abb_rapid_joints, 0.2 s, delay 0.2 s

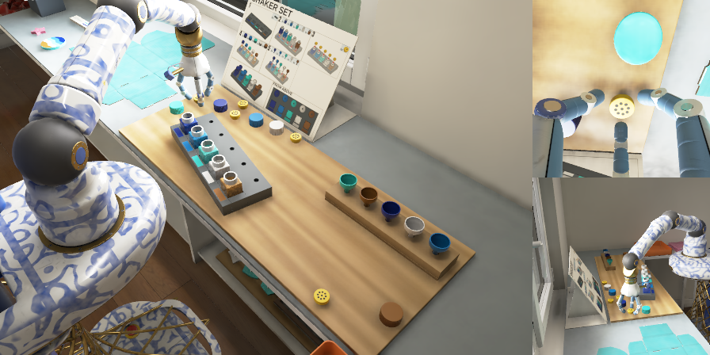R joints -37 67 -3 55 4 57 -31, 565 357 31, 1 0 -100, 43 90 1, 46, tips 0 -31 147, 27 16 147, -27 15 146. Torso joints 506. Base. Camera -40 -661 798, 47 55 -69, 75 -66 -2
MoveAbsJ [-36.8,67.0,-3.3,55.3,3.6,57.5,-31.2], vmax, fine, tool0;
g_MoveTo 46.3;
Set_thumb [0.0,-31.4,146.8];
Set_index [26.7,15.6,146.5];
Set_middle [-27.1,15.3,146.1];
Set_torso [505.9];
Set_base [0.0,0.0,0.0];

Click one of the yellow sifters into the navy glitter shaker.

MoveAbsJ [-36.8,66.9,-3.3,55.6,3.6,57.1,-31.1], vmax, fine, tool0;
g_MoveTo 39.7;
Set_thumb [0.0,-25.4,146.8];
Set_index [22.2,13.1,146.5];
Set_middle [-23.1,13.3,147.1];
Set_base [0.1,0.0,0.0];
